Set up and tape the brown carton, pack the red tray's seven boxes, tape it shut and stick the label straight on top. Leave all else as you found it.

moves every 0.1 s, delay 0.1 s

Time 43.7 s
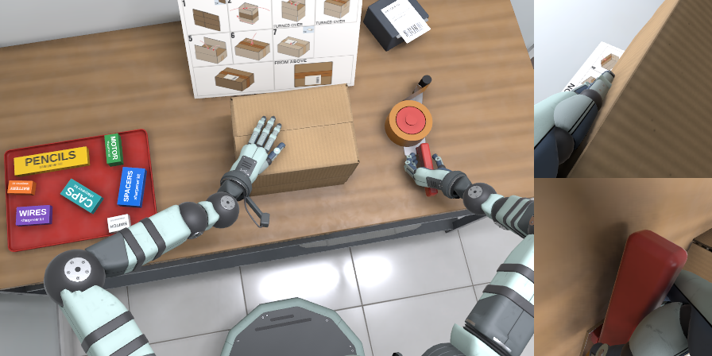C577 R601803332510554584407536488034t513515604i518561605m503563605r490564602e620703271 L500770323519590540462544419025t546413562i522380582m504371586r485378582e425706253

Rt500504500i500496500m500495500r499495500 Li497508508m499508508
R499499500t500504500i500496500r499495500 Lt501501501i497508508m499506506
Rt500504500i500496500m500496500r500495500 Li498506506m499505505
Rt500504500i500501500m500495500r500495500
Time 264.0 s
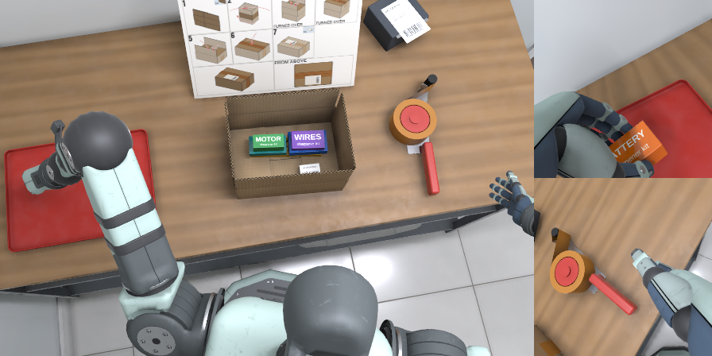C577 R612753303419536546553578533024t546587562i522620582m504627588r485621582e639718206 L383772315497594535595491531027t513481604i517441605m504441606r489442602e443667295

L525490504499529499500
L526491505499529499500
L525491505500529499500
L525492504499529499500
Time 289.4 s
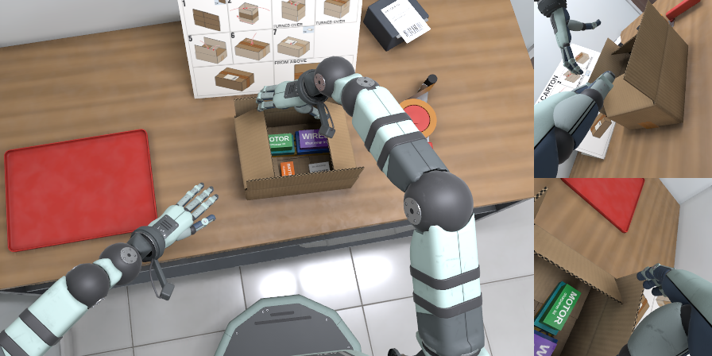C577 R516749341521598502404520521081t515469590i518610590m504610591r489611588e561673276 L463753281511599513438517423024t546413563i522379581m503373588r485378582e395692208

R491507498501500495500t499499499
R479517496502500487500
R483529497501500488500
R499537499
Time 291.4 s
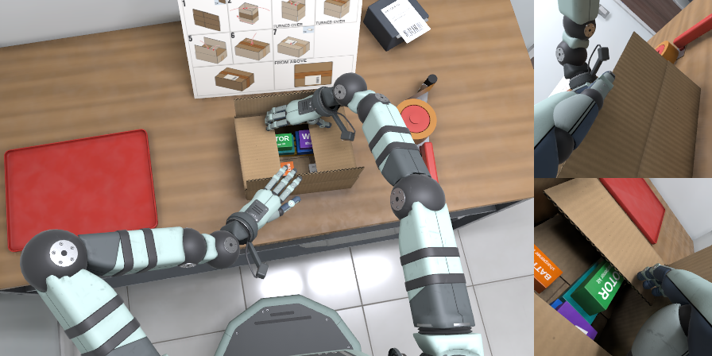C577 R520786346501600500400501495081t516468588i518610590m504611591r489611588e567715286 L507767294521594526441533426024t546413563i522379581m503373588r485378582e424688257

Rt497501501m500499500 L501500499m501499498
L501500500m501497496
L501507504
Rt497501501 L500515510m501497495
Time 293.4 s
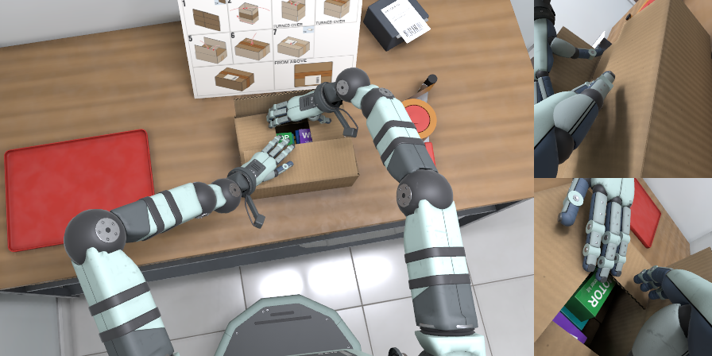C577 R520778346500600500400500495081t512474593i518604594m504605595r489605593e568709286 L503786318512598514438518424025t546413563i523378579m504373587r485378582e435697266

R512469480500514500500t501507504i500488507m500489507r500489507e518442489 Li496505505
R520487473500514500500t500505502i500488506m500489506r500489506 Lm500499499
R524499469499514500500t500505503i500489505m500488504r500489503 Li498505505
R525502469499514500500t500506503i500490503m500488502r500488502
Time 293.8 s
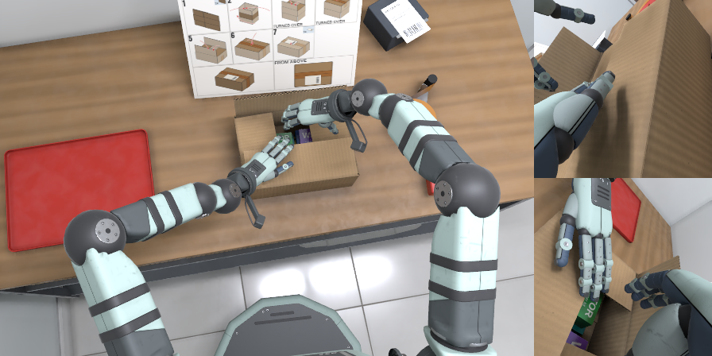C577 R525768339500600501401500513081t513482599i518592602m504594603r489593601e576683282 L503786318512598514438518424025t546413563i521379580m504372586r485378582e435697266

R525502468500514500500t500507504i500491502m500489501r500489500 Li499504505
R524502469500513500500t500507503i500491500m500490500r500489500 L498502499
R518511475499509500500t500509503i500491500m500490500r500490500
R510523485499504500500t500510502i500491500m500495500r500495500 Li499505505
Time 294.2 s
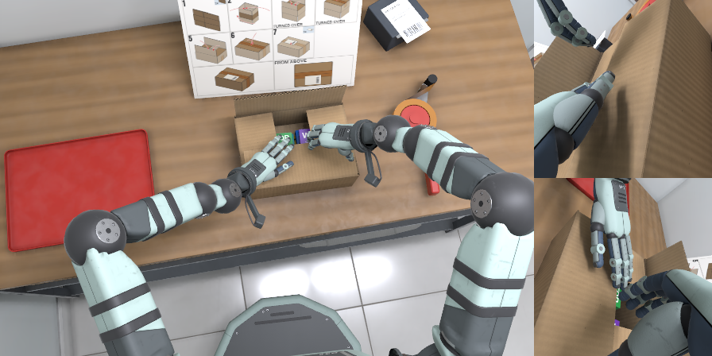C577 R537769325500600501406500535075t513490603i517578606m504578605r489577602e584671275 L503786318512598514438518424025t546413563i521379581m504371585r485378582e435697266

R504527493t500511501i500496500m500495500r500496500 Li500505505
R501523498t500511500i500497500
R500513499t500509499r500498500 L496490494499499501500
Rt500504501i500495500m500497500 L493473487499497501500i499505505
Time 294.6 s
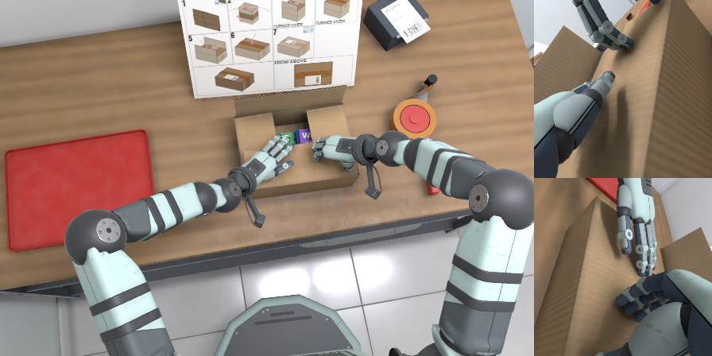C577 R539779323500600500407500537055t513504605i517572606m504572605r489572602e585675277 L503786318512598513438518423024t546413563i522381583m504371585r485378582e435697266

Rt501516499i500488499m499494500 L493461484500496501500i501499500
Rt501526497i500483498m500491499 L493459484500496501500i501496497
R501502498t501522496i500488498m500492499 L493462498499493500500i501496496
Rt499491500i500508501m500501501r500498500 L492466516498489501500i501498497
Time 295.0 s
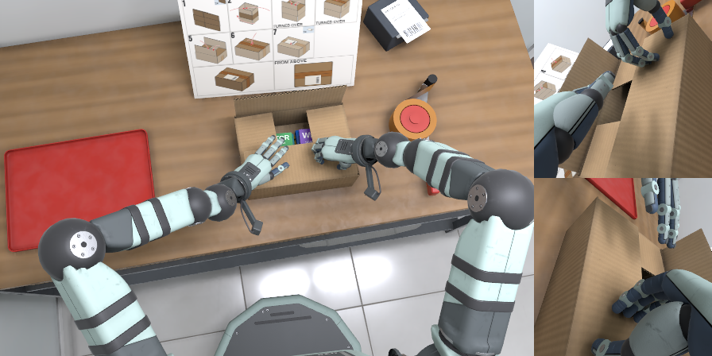C577 R539779322499600500407499537026t513523604i517558604m503566604r490571602e585675277 L500770312510599514443517420024t546413563i522381583m504371585r485378582e431685261

Rt499481501i500515501m500507501r500499500 L492469526498487501500i500500499
Ri500513501m500508502 L493469528498486501500i500501500
Rt500492500i500510500m500508502r500501500 L495477519498490501500i500501500
Ri500507500m500508502 L497490508i500497496
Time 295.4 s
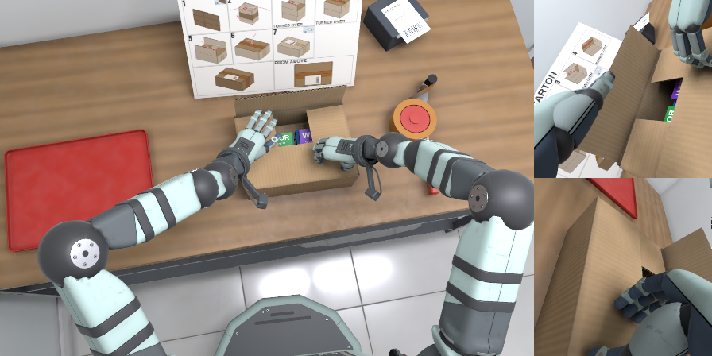C577 R539779322500600500407500537044t513511604i517567605m504567604r490570602e585676277 L497759322507599513457514411024t546413563i522382585m504371585r485378582e435676258

L498498501
Ri500499500m499508501
hold
Rm499508501 Li500501500
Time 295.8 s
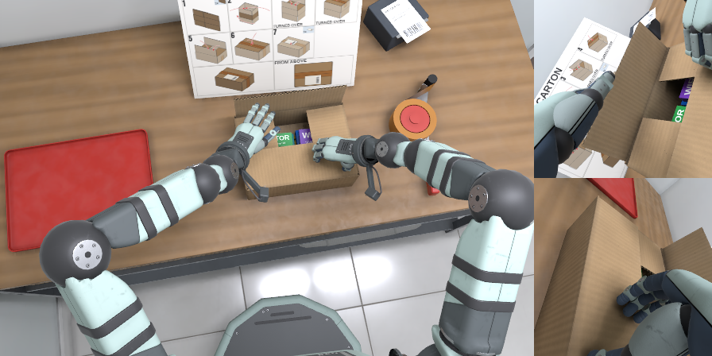C577 R539779322500600500407500537050t513508604i517572605m503570605r490571602e585676277 L496756324506599512460513409024t546413563i522382584m504371585r485378582e436674258

Li501498497
L500501500
Rm500506502
Li500497496
hold
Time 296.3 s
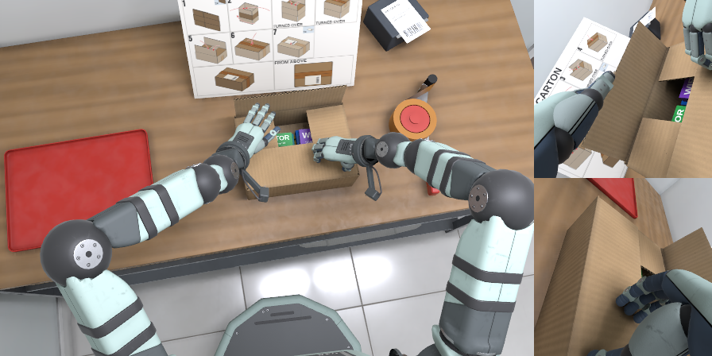C577 R539779322500600500407500537051t513508604i517571605m503572605r490571602e585676277 L496757324505599512460513409024t546413563i522382585m504371585r485378582e436674258

hold
Rm500504501 L507503517e512510511
L515507536499500501500e526517521
L518510544498500501500
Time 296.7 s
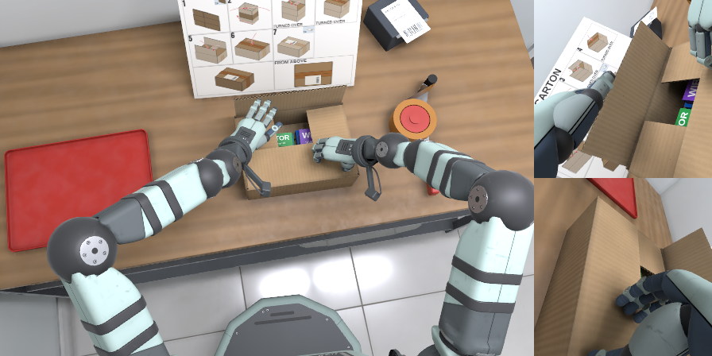C577 R539779322500600500407500537051t513508604i517571605m503573606r490571602e585676277 L498758329505599512460513409024t546413563i522382585m504371585r485378582e438676260

Rm501503500 L518509543498500501500
L518508541498499501500i500501500
Rm500502500 L517509538i500498497
L510517521500500500500
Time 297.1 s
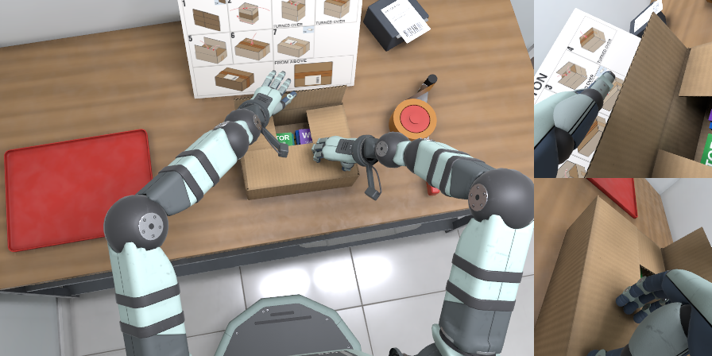C577 R539779322500600500407500537051t513508604i517571605m504573606r490571602e585676277 L505761346504600508460509409024t546413563i522382585m504371585r485378582e454684269

L503523501
Rm499501501 L500518486
Rm499500501 L500510480t499500500
L500510478501500500500
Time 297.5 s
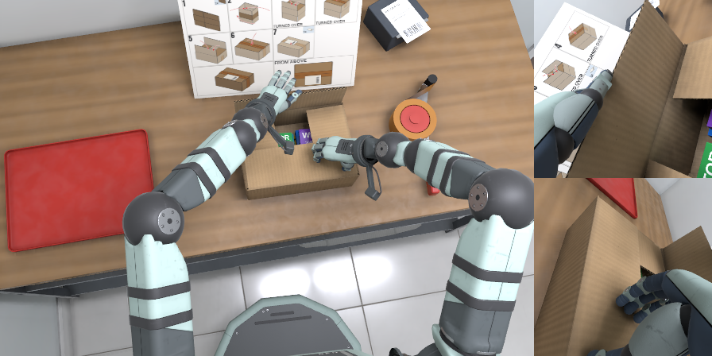C577 R539779322499600500407499537051t513508604i517571605m504573605r490571602e585675277 L508768350504600508460509409023t546412560i522382585m504371585r485379582e458690272

L501511478502500500500
Rm500499500 L501513480504500499500t503502502i501498498e488505499
L501516480505500499500t500500501e488509500
Rm500499500 L501519479505501498500i502502502
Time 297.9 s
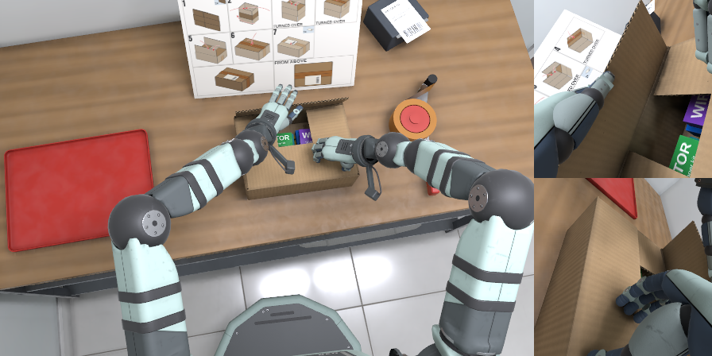C577 R539779322499600500407499537051t513508604i517571605m503572605r490571602e585676277 L509772341507599514461516409026t547413563i521378580m504371585r485379582e453689271

L502521479505501498500t499499500i502502502
L502525480505501499500i502502502
Rm501499500 L501528482505500499500i501502502
L501530484504500499500
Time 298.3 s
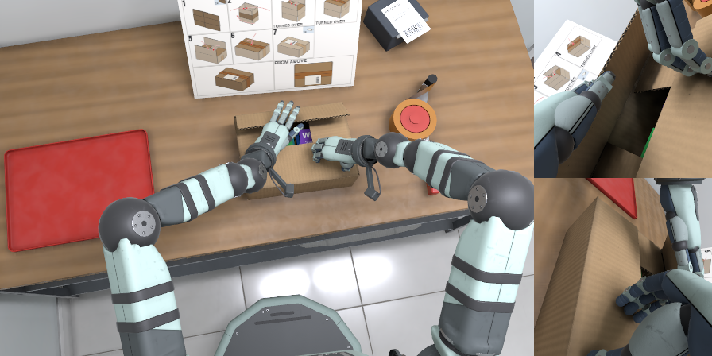C577 R539779322499600500407499537051t513508604i517571605m503572605r490571602e585676277 L511779334511597524461526412026t546413563i523377578m504371585r485379582e449693271

Rm501498500 L500531486504500499500t501500500i500502502
L499530485503500499500i500502502
L496528485503501499500i499502502
Rm500498501 L493524492505503499500t499499500i499504505m500502502
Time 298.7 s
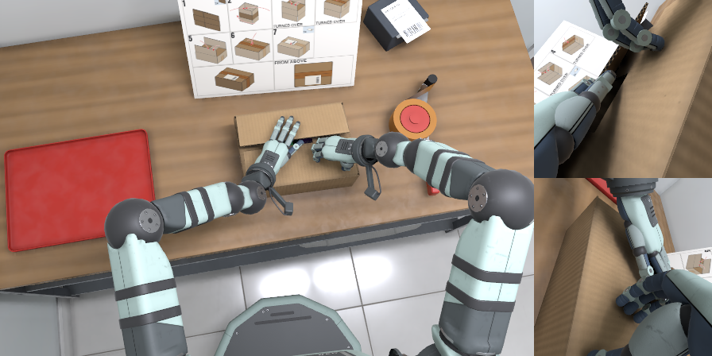C577 R539779322499600500407499537051t513508604i517571605m504572605r490571602e585676277 L511790329514594531463534413028t547413563i524376576m504369582r485377580e448701272

L490519500506504498500i499505506m500503504
Rm500498500 L491514502t500500501i499505506
Rm500498500 L492510500i499505506m499504505
Rm500499500 Li498505507m499505506r500504505
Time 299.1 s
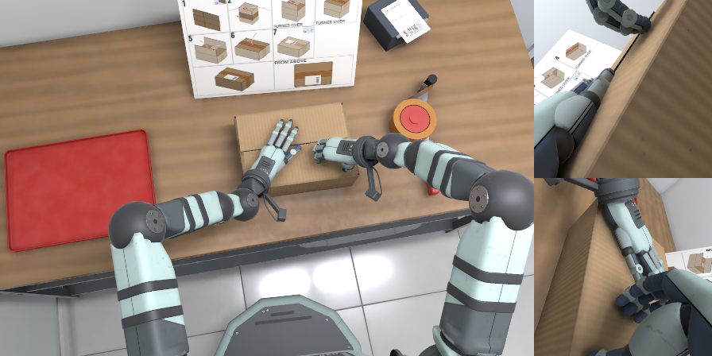C577 R540779322500600500407500537050t513508604i517571605m504570605r490571602e585676277 L510793330519591538461542418027t548412561i524377577m505368582r486376579e448707272

Rm500501500 Lt498501503i498505507m499505506
Lm498506507r499505505
Rm499502500 L495508498t498501503i497507508m498506507r499505505
L498503498t497501503i497507508m498507507r499505506
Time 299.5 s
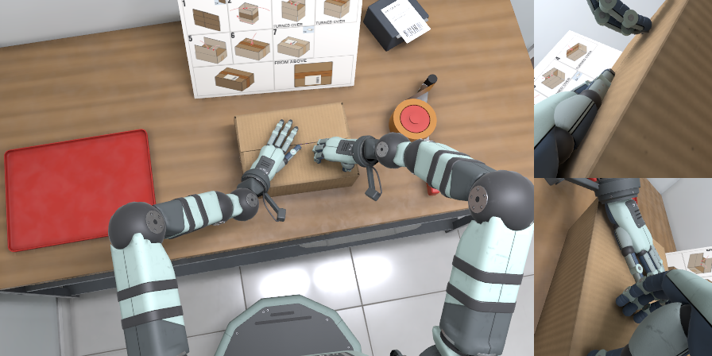C577 R540779322500600500407500537050t513508604i517571605m504570605r490571602e585676278 L510793330519591538460542419026t548413561i524378579m505369583r486377580e448707272

L496500495i497507508m498507507r499504505
L488500488r499504505e489496497
Rm500502500 L479502482498499501500t498500501m499505506e483496495
L476503478498498501500t500500501i499505505m499504504r499502502e483496494
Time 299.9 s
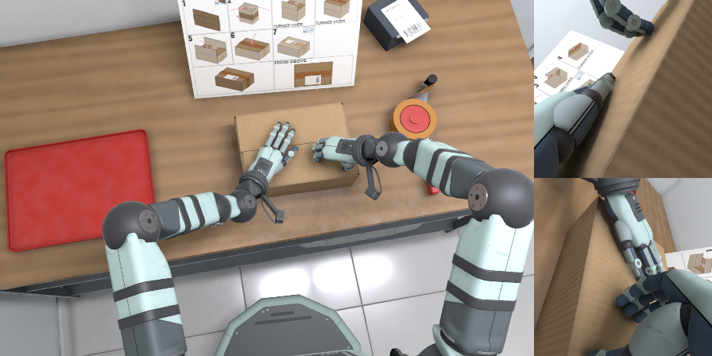C577 R539779322500600500407500537050t513508604i517571605m503570605r490571602e585675278 L508792327518591537461542418024t545413564i522381583m503373587r485380584e446705272

L479506481t500499500r500503502e486499495
Rm500503501 L487512488m499503503r500502502e492506498
L494515494t501500499m499503504r500501501
L495514496i499504504
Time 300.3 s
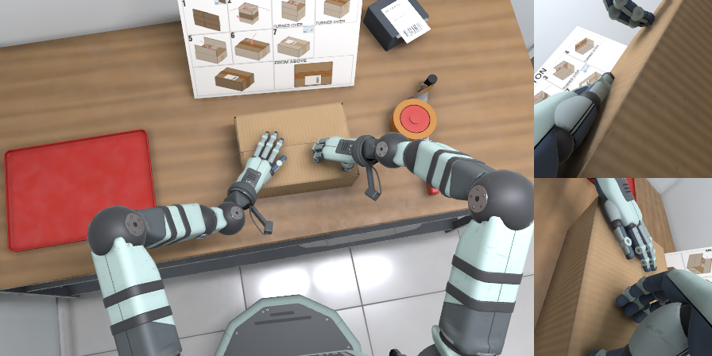C577 R539779322500600500407500537050t513508604i517571605m503571605r490571602e585676277 L502792322518591538462542418024t545412563i522380582m503371586r485379582e441705270

L495512496i499505504m500505505
Lt502501501i500505505m500504504r500503503
L496511496i500506506
R499493500t500497500i500502500m501504500r500503500 Lt502502501m499506506
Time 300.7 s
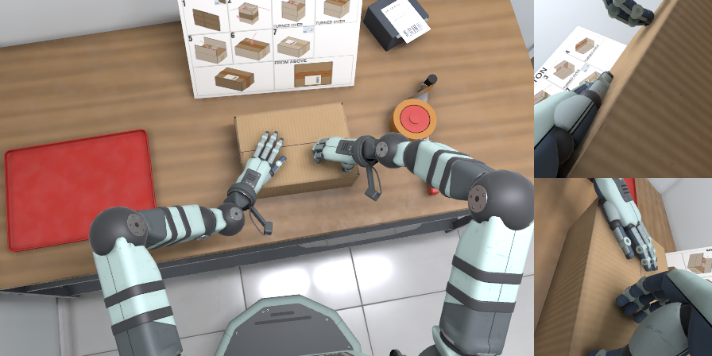C577 R539779322500600500407500537051t513508604i517571605m503572605r490571602e585676278 L502793323518590539462543418025t545412562i522379580m504370584r485378581e441706270

R499475500t500495500i500505500m500505500r500505500 Lt502502501m499506507
R509465501503498498500t500503500i500497500m500497500r500497500 Lr500504505
R532475503510494495500i500497500m500498500 Lt501501502m499507507r499504505
R553489505516490492500t501514499i500491500m500495499 Lt502502502m499507507
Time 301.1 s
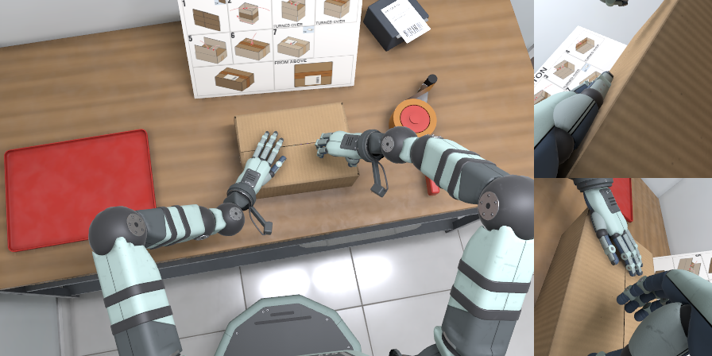C577 R543769323502600504406501535053t513507604i517572605m503573606r490572602e586670274 L502793323519590539462543418025t545412562i523379580m504370584r486377581e441706270

R561496507518488490500t500501500i500499500m500499500r500499500 Lt501501502i499507507m499507508
R561496508518488490500t499500500i500499500m500499500r500499500 Lt503502502
R561496508518488490500t499496500m500497500 Li499507508m499507508
R561496507518488490500e527501489 Lt503502501i499507508m499506507
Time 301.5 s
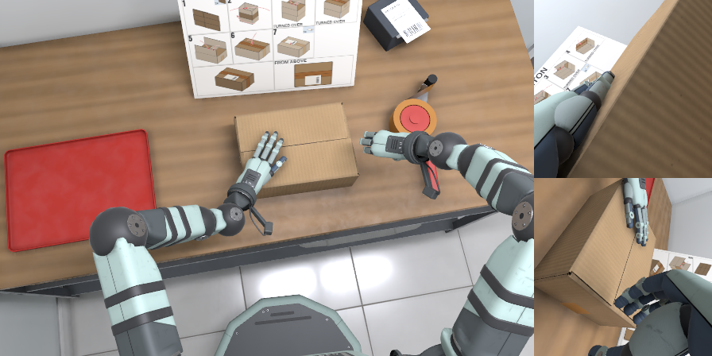C577 R566767326511595528402505521045t513512604i517568605m503571605r490569602e594665268 L502793322518590539463543418025t546412563i522379580m504370585r485378581e441706270

R561496507518488490500t500499500e528504489 Lt503502501m499506506
R555504506519487489500e525511494
R540525504521486488500 Lm499507507
R527543502523485487500
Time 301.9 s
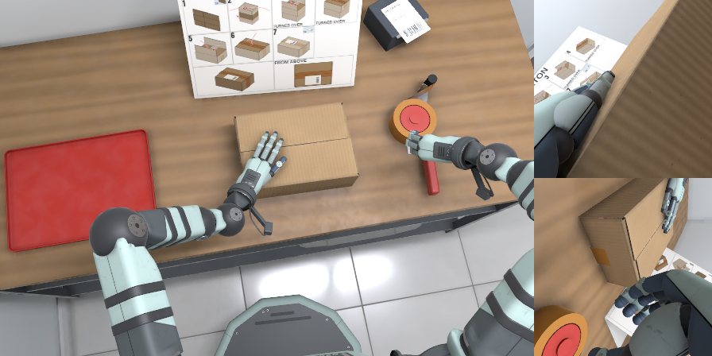C577 R594767331517579559402518504045t512510604i517568605m503568605r490569602e606667264 L502793322519590539463544418025t546413562i522379581m504370585r485378581e441706270

R522549501524484486500 Lm499508508
R519541500521487488500 Li500507507
R510521500512493494500 Lr499504503
R502505500
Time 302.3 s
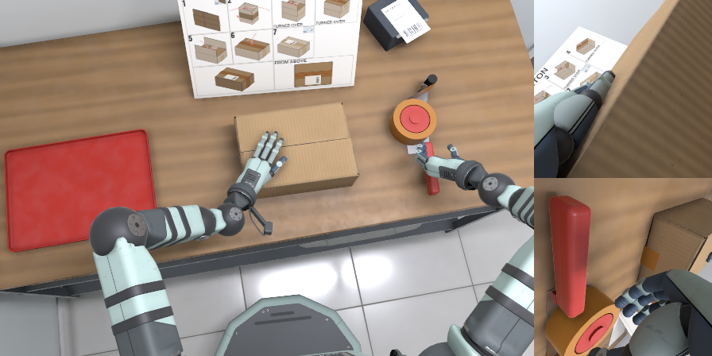C577 R603785332514555582407535492045t512510604i517568605m503568605r490569602e614685269 L502793323519590540463544418025t547413563i522379581m504371585r485378582e441706270

Lr499504504
Lr499505505
Li499507507
hold
R498500501
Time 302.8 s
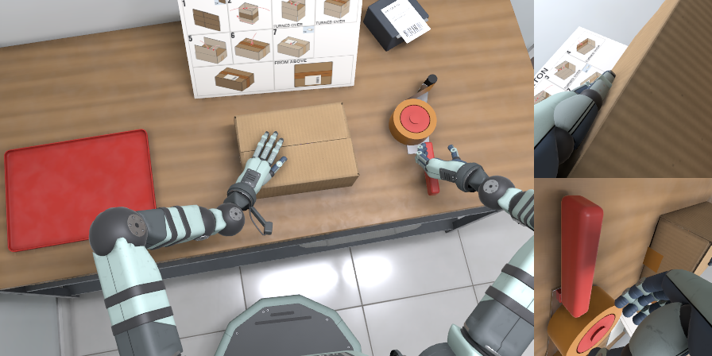C577 R603785332513553583407535492045t512510604i517568605m503568605r490569602e615687270 L502793323519590540463544418025t547413562i523380581m504371585r485379582e441706270

R498501501 Lt502501501
hold
Lr499505505
R499499500
hold
R499509500500499499500t500502500i500499500r500498500 Lr500505506
